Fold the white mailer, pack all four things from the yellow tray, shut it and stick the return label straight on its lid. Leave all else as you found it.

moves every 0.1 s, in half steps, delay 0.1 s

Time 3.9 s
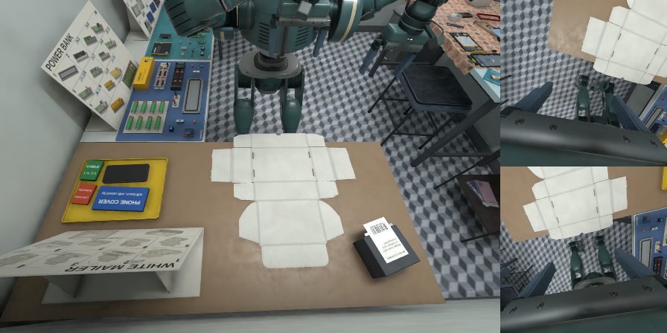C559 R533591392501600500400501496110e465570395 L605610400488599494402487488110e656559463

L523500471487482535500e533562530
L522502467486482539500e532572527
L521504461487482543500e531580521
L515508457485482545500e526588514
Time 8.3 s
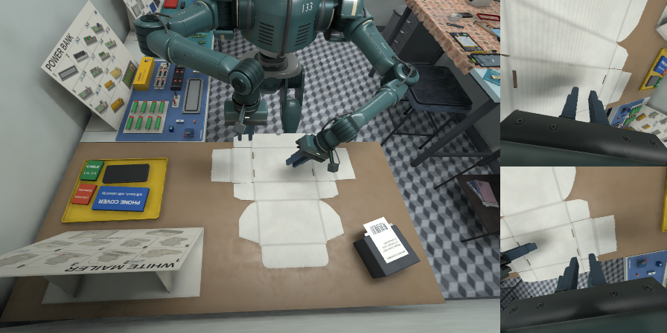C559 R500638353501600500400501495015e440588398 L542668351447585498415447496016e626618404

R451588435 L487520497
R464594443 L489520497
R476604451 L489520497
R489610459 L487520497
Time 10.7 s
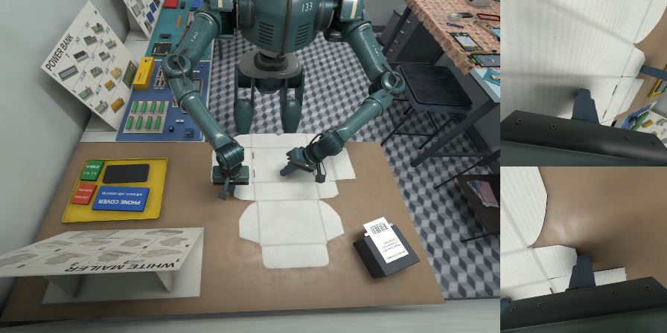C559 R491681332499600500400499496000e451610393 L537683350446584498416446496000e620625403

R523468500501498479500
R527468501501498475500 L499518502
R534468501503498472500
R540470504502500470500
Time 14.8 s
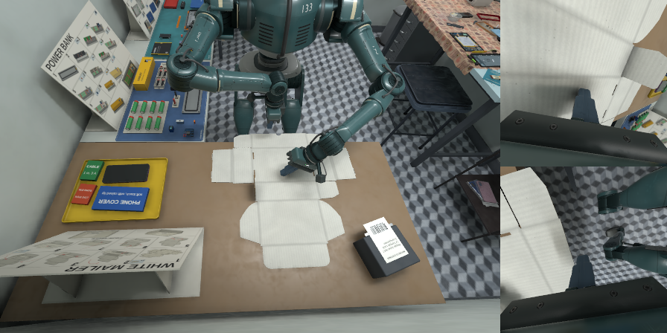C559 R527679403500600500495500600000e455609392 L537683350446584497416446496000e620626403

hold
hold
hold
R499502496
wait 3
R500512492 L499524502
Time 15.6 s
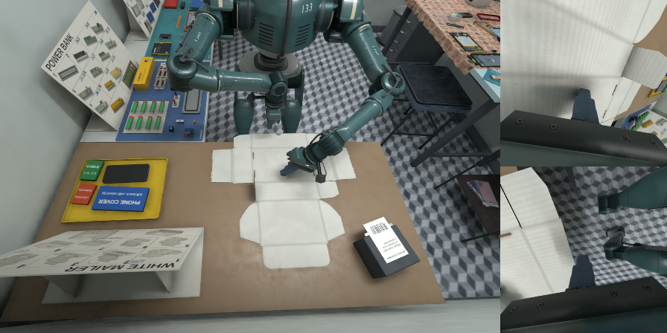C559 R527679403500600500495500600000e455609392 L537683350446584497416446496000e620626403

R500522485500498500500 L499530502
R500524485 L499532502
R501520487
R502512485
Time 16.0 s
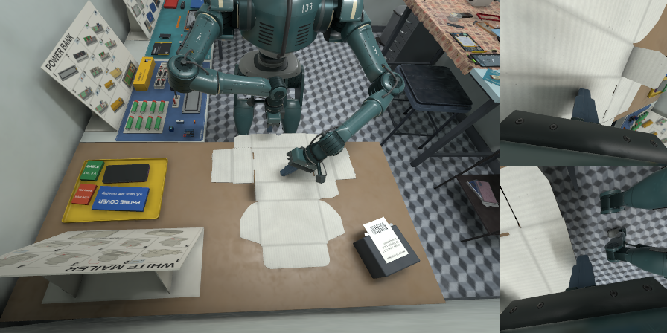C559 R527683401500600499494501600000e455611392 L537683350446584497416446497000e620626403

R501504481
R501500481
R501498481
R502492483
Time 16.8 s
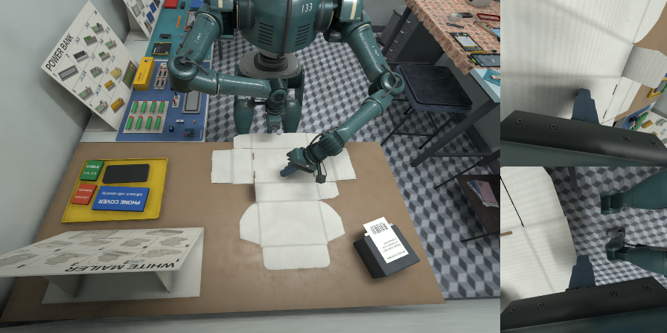C559 R527681399500600501494499600000e455610392 L537683350446584496416445497000e620626403

R502480483482500495500
R503476481477502492500
R502474477472502489500
R503472472468502488500
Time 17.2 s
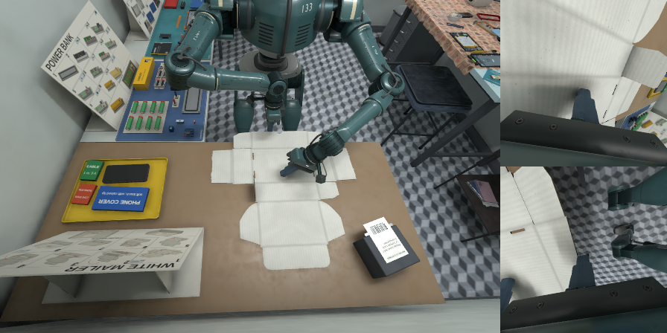C559 R527677397504599490495511599000e453608392 L537683349445584496416445497000e620626403

R504472468466502489500
R504474460463504485500
R503478451462504483500
R505484443467504486500
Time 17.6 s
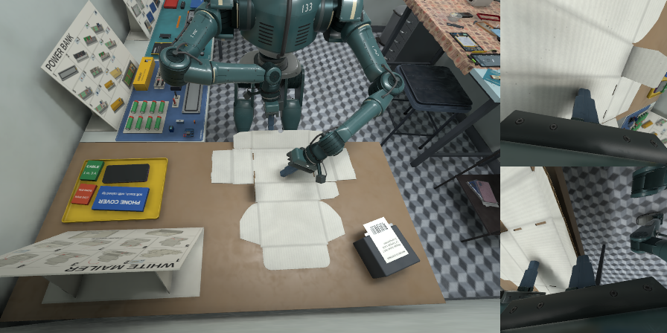C559 R528672393513593466498535594000e450605393 L537683349446584496416445497000e620626403

R504492439474506488500e493496504
R503498441484504494500
R501500442495502497500
R499510444509500502500
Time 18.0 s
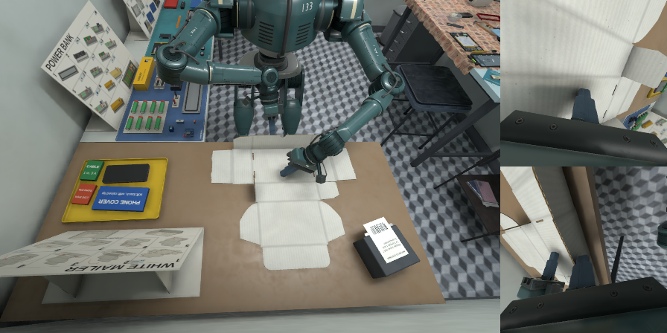C559 R529669382518586452503548587000e448604393 L537683349445584496416445497000e620626403

R500516446518498504500
R500522452528496505500
R498524461535496505500
R497516474523498502500
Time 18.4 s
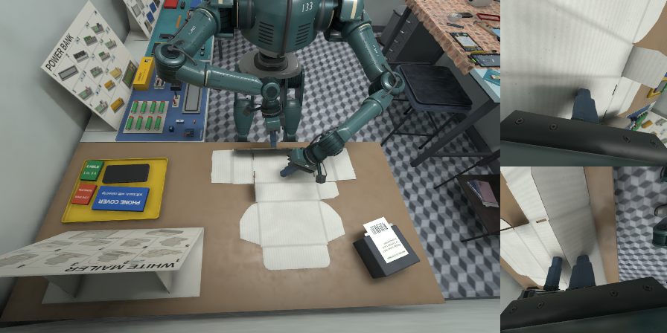C559 R529672373517593467500534594000e447603394 L537683349445584496416445497000e620626403

R497506490504500501500
R497492511475504499500
R495480535455508496500
R496480553465506493500
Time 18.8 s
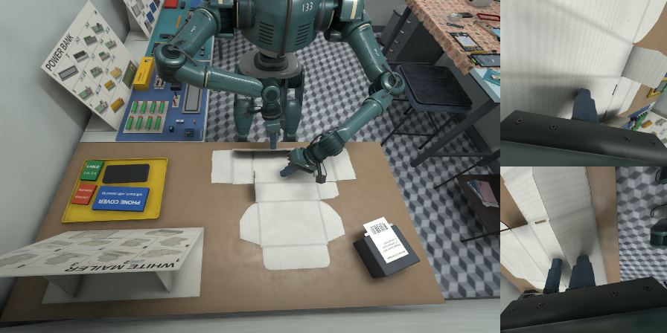C559 R529672374516591462501538592000e448603394 L537683349445584496416445497000e620626403

R497488557
R497498557503500503500
R495504557515498508500e515496494
R482502563529498515500e509482495
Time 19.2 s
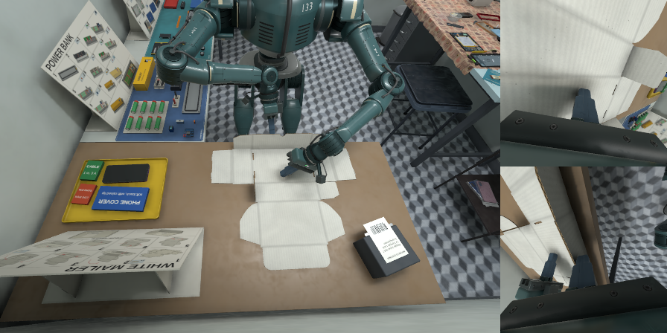C559 R528670386516588455502546589000e448605394 L537683349445584496416445497000e620626403

R464494568541498520500
R445488563541496522500
R430486546536496519500
R417486516522498511500
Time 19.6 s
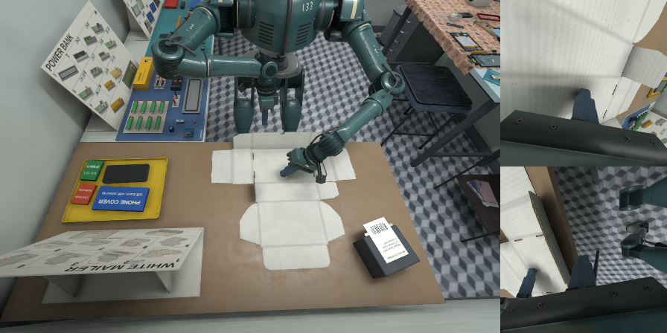C559 R519668400504598479495521598000e447600394 L537683349445584496416445497000e620626403

R408488490509500504500
R405490478
R411490477
R446494484
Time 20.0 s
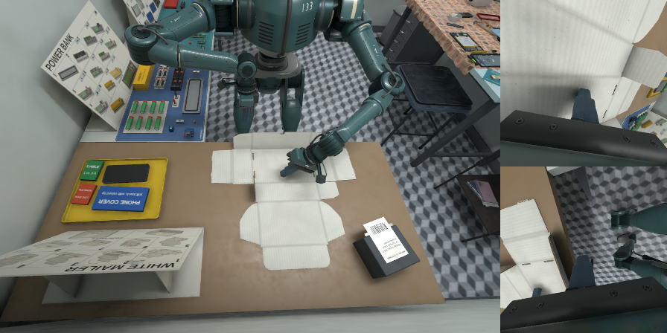C559 R500665399501599486495514599000e428597405 L537683349445584496416445497000e620626403

hold
R499502496
hold
R499502498
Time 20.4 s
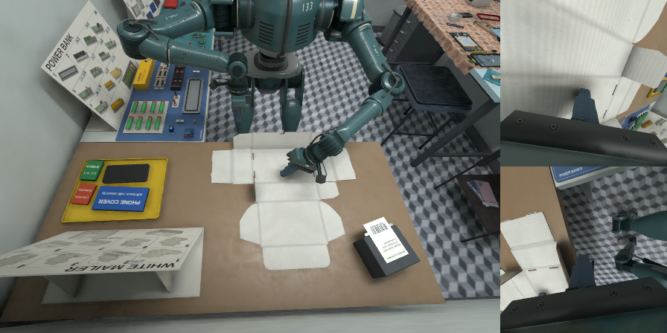C559 R495665397501599486494514599000e421597411 L537683349445584496416445497000e620626403

hold
R500510492500500500540
R499524480500500500540
R499536473500500500540e508510492
R501542475500500500540
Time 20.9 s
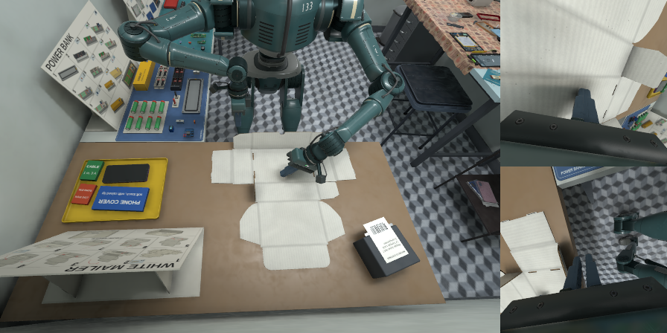C559 R495668395501599486495514599014e421598411 L537683349445584496416445497000e620626403

R504534476500500500532
R508518475
R508502469
R505494464
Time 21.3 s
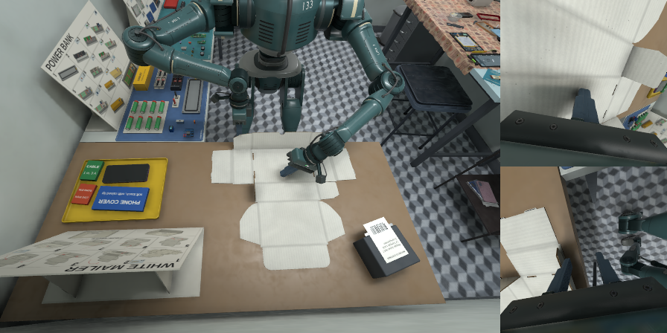C559 R496673390501599486494514599049e424600408 L537683349445584496416445497000e620625404

R506490461
R514486459
R524486460
R532488464
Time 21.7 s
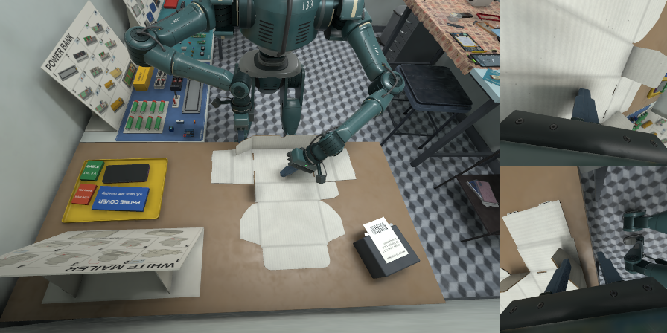C559 R498671382501599486495514599050e426599406 L537683349445584496416445497000e620625404

R538490471
R538492479
R530496488e528492482 Le496510501
R515500494
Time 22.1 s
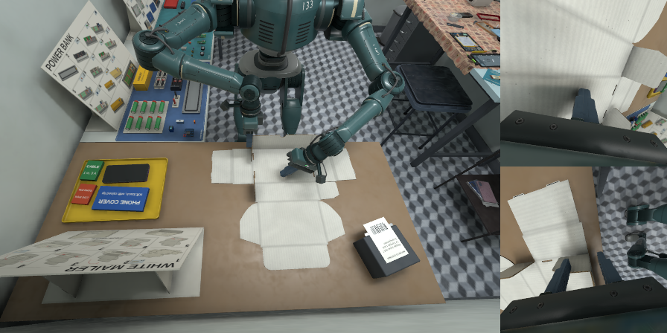C559 R506669377501599486495514599050e433599401 L537683349445584496416445497000e620625404

hold
hold
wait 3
R499504498
hold
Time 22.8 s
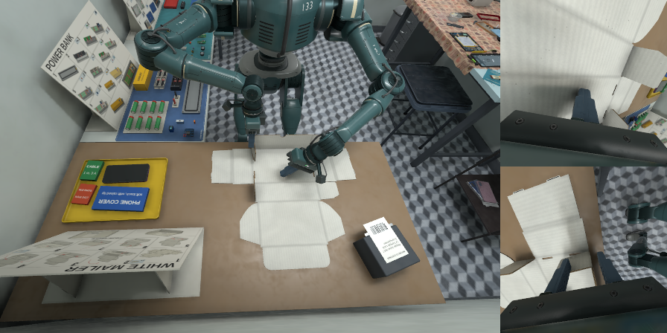C559 R507668377501599486495514599050e435598400 L537683349445584496416445497000e620625403

hold
hold
R523504500502500499460
R545504504502500499460
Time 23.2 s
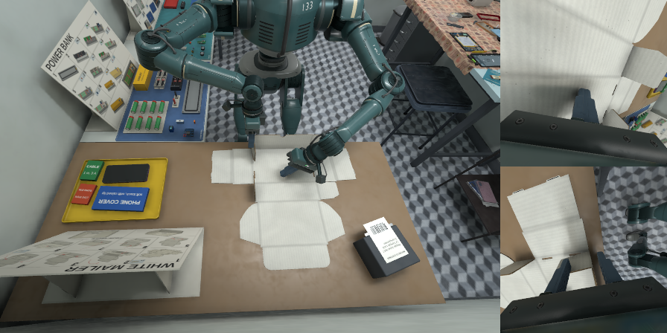C559 R507669377501599486495514599050e435598400 L537683349445584496416445497000e620625403

R558506513500500500460
R553510521500500500464
R536508519
R514506513
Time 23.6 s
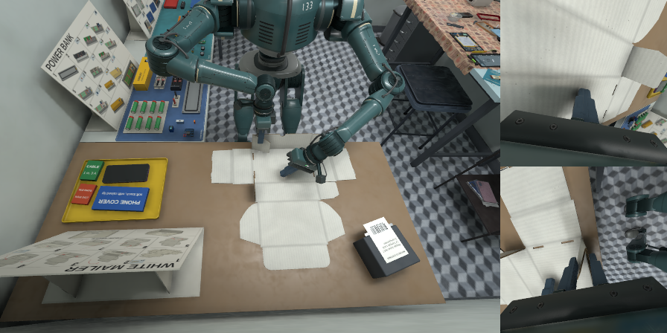C559 R517670380501599486495514599018e444599395 L537683349445584496416445497000e620625403

R504504507
hold
hold
hold
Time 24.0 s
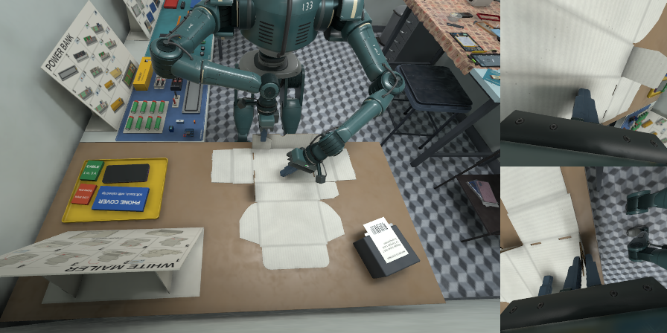C559 R519670381500599484496516599009e446600394 L537683350445584497416445497000e620625403

R502504508506496500515
R502502508
R501500504
R498496501
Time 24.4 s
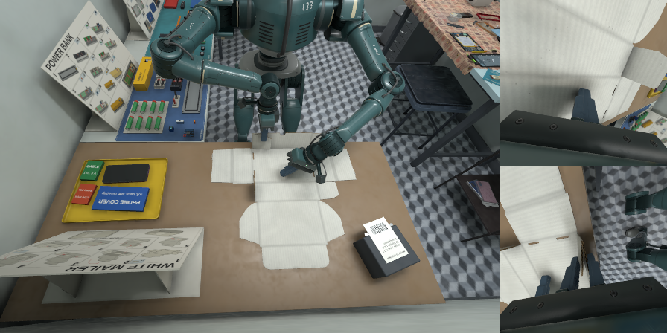C559 R519670382500599485495515599021e446600394 L537683350445584497416445497000e620625403

R497482505
R498468509
R499456513
R499452513499496498500 L502522506
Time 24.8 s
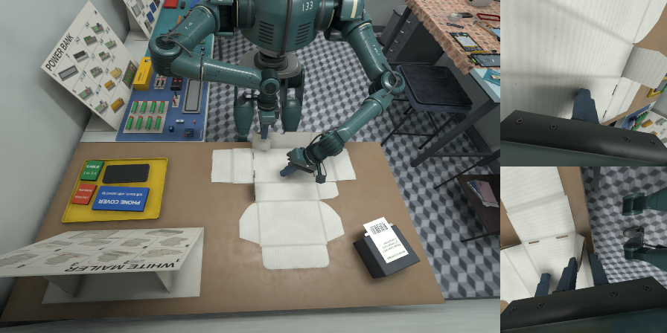C559 R519666384501599486495514599024e445598394 L537683350445584497416445497000e620625403

R499466490500474494500 L514484505
R499484467502452491500 L530440504503498495500
R503490458503442487500 L549408503504488493500
R503492458503440487500 L567408511510478485500
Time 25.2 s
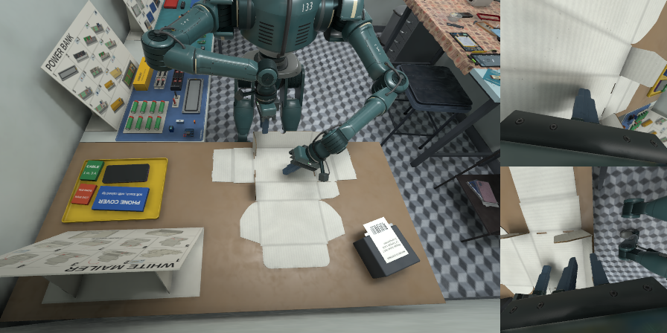C559 R519659382507599487477514596024e441595396 L540678350447585497415447496000e623622404

R503494456501440487500 L584430521515468479500
R505496457498440486500 L597446528518462474500
R514498459496440485500e495512504 L603454536521456471500e530470512
R520504459493440483500e505516496 L601460545521450471500e548452531
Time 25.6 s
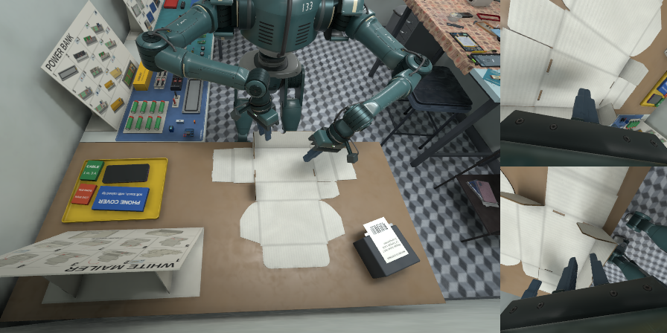C559 R520657373521598494439518577024e437598399 L557661354460592495413461472000e635610408

R533512460488442480500e514522492 L583476562518440476500
R545516461485444477500e516530491 L561490579513432480500
R558524461481446474500e524542489 L536508594508430485500
R567532463478450473500 L517520601505428488500
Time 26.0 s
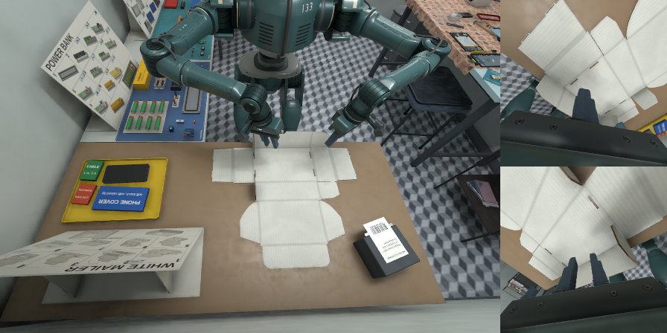C559 R527659364537593499416533543024e440602397 L575655367480598494429481432000e646602416

R574538466478450471500 L508526606504426491500
R570546468478454473500 L506528606502426491500
R558564478484468479500 L506528606502426491500
R542576488491482488500 L505524602502430491500
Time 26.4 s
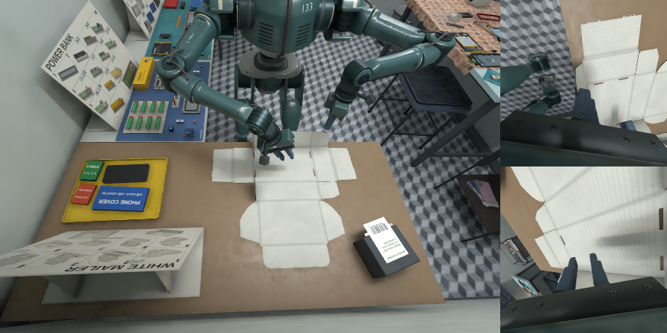C559 R542667356554584502416554505024e448614395 L578660389492599487473485405000e652602423

R522552496495492495500 L503514564501456496500
L500506523501484498500
R500502500
hold
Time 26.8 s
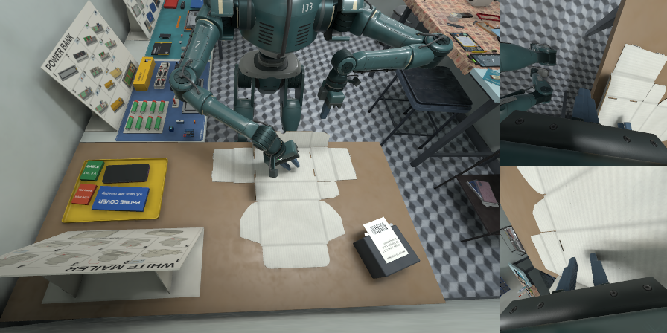C559 R547677354559581503419559495024e454622395 L578663403500599485506485401000e652604424

hold
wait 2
R501498502
hold
hold
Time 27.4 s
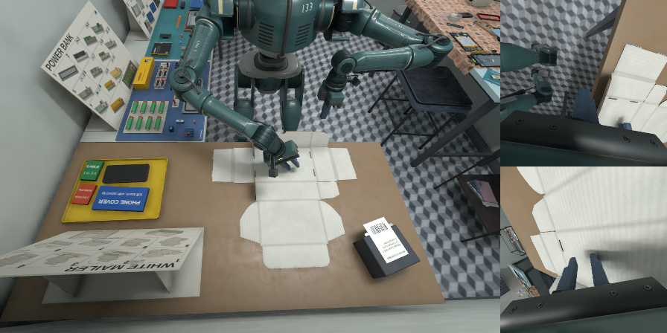C559 R547677355559581503419559495024e454622395 L578663403501599486505486401000e652604423

hold
R503500503500502500476 L505512496500502500540
R505500505 L511522493500502500540
R503504503 L507530488500502500540
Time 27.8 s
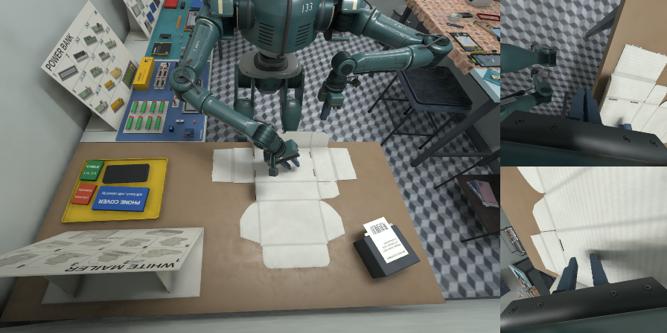C559 R548677355559581503419559496019e454621395 L579665403501599486505486401009e652604424

R501510502 L502536483500500500537
R500518500 L501540481
R500524500 L501538479
R500526500 L496524478
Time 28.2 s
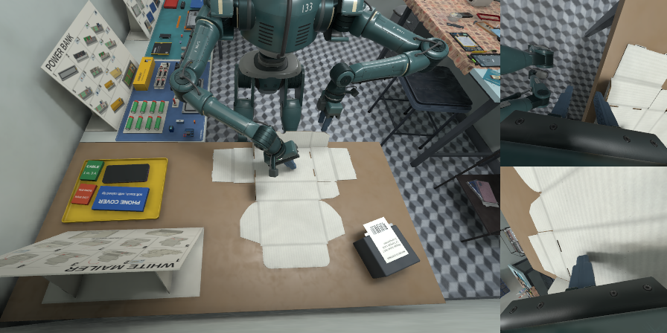C559 R548680355559581503419559496000e454622395 L580673399501599486504486401045e652608424

R500524500 L493508475
R500520500 L495496468
L498490461e492488488
L493488458e491484484
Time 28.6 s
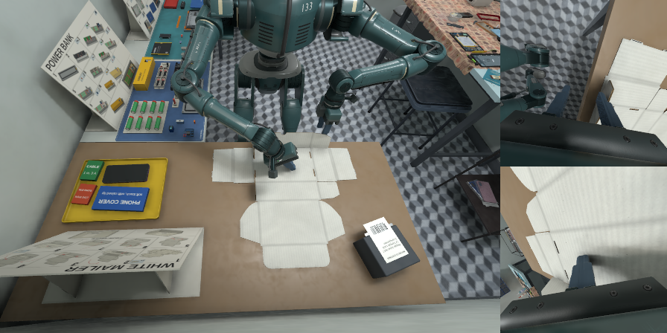C559 R548681355559580502420559496000e454624395 L579674393501599486504486401050e650609422

L487486460
L475486461
L468488465
L464490473
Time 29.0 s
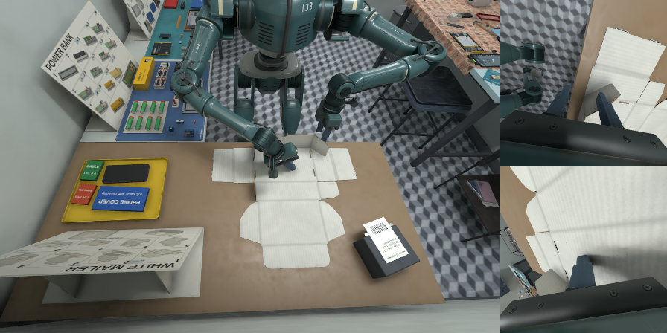C559 R548681355559580502420559496000e454624395 L575671385501599487504487401050e646607417

L466492480
L477496490
hold
L499502498
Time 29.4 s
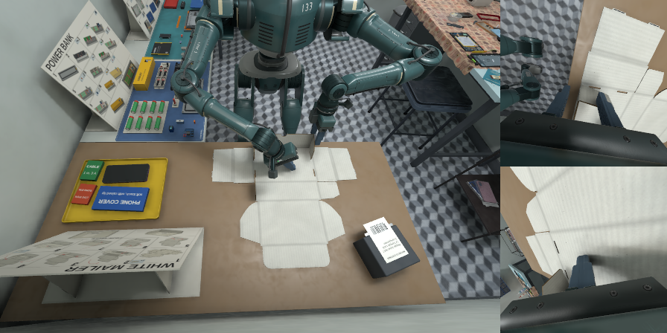C559 R548681355559580502420559496000e454624395 L569670382501599486505486401050e640607411

hold
hold
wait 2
L501504498
hold
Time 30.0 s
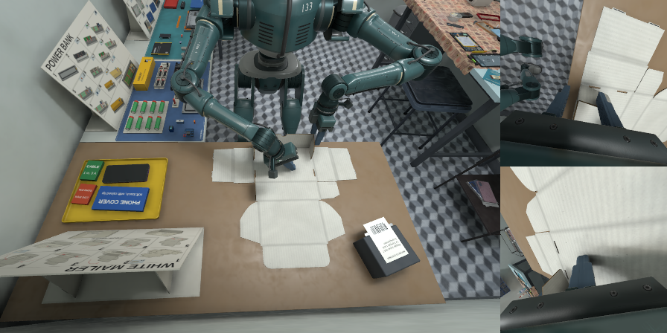C559 R548681355559580502420559496000e454624395 L569670382501599486504486401050e640607411

hold
hold
L479502498501500502460
L456502499501500502460
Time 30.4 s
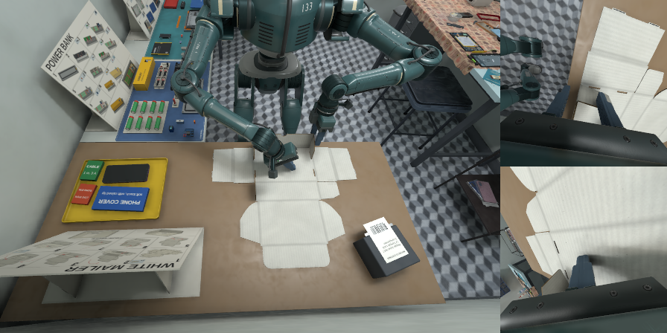C559 R548681355559580502420559496000e454624395 L569670382501599486505486401049e641607411

L442506509500500500460
L445508517500502500464
L465508516
L485506512
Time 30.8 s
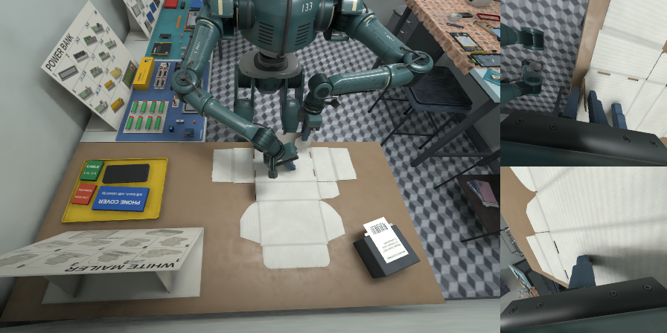C559 R548681355559580502420559496000e454624395 L558671384500599486504486401014e632609406

L492506508502500501500
hold
hold
L496506509
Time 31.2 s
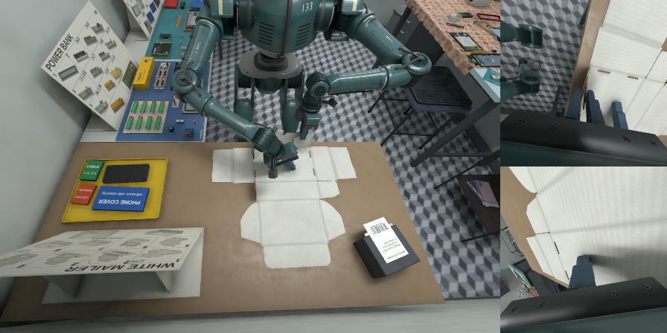C559 R548681356559581503420559496000e454624395 L557671384501599483506483402010e631609405

hold
hold
L496504509507504502515
hold
L497500505
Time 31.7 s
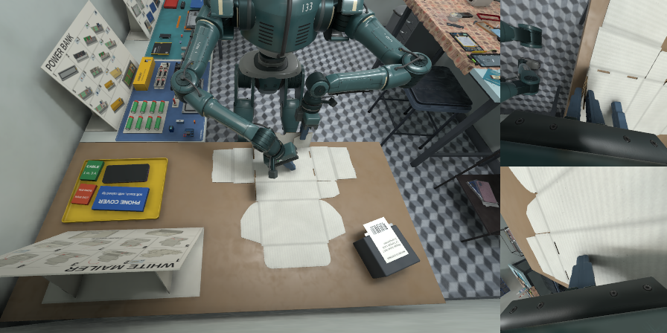C559 R548681356559580503420559496000e454624395 L557671385501599484505484402014e631609405

L501496502
L502482506
L501468510
L500454515
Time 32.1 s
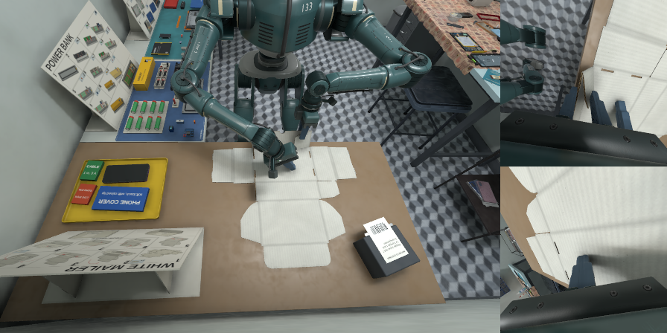C559 R548681356559580503420559496000e454624395 L557670387500599486504486401025e631609405

L507450511502506499500
L536464474505532496500
L567480434511562495500
L581488416514576496500
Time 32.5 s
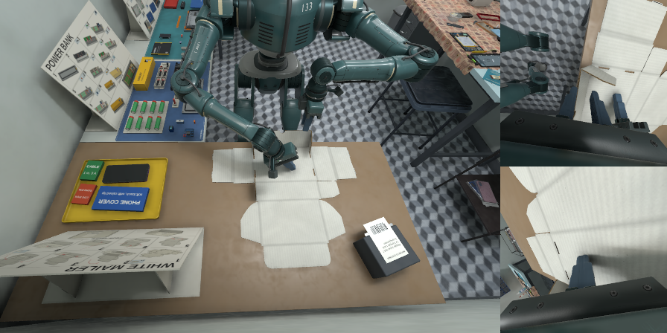C559 R548681356559580502420560496000e454624395 L560660387500599487494487401025e634604406

L582492413512580497500
L577498409509582495500
L569508404507582496500
L556520402503582497500e479500483
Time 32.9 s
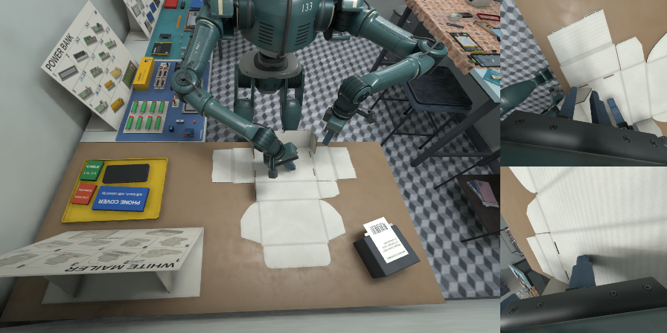C559 R548681356559580502420559496000e454624395 L577658368499600498440497420025e641602411

L549532400499582498500e468504475
L544544395498580499500
L539558400498576501500
L526584427498556501500
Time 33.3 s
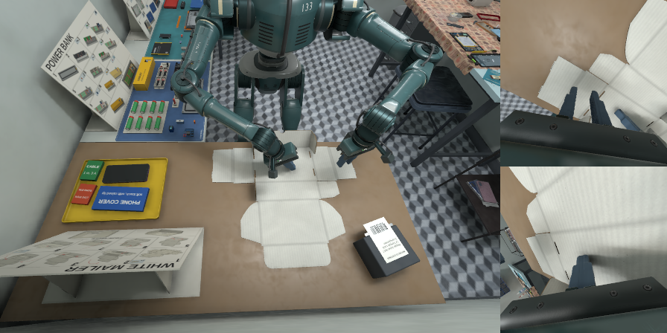C559 R548681356559580502420559496000e454624395 L588664347499600501406500467025e634603406

L514600459498534499500
L505572482498516499500
hold
hold
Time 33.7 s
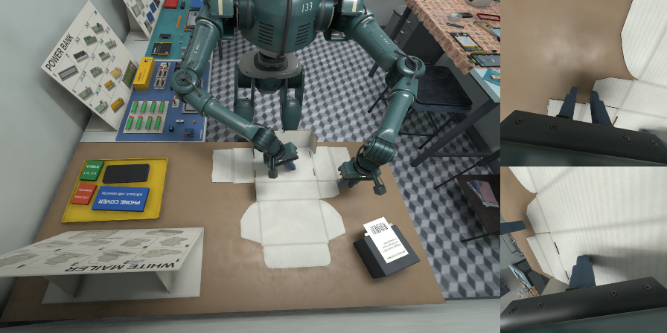C559 R548681356559580503420559496000e454624395 L592680337499600501400499495025e626611402

L499504498
hold
hold
hold
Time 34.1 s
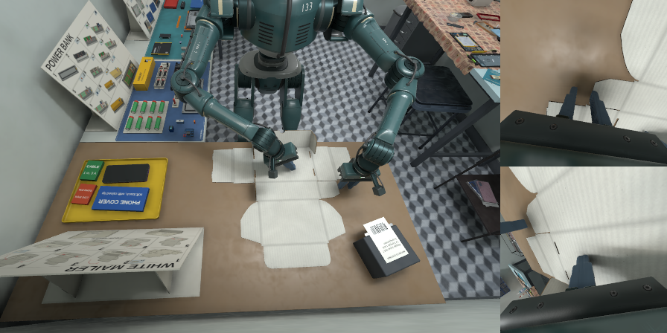C559 R548681356559580502420559496000e454624395 L592680337499600500400499496025e626612402

hold
R500520500 L500508500500500500475
L501512502500498500500
L502516501
L499516498
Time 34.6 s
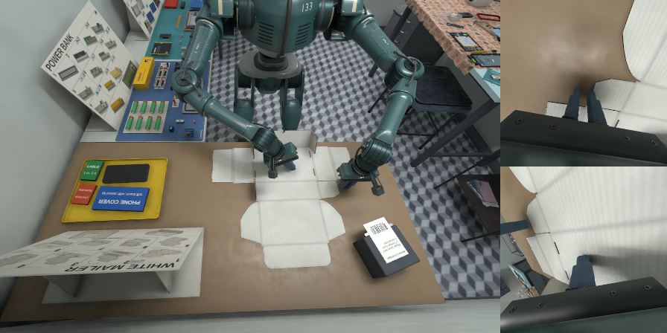C559 R548681356559580502420559496000e454624395 L592682337500600500400500495010e626612403

L498518499
L494520500
L487514497
L479512498
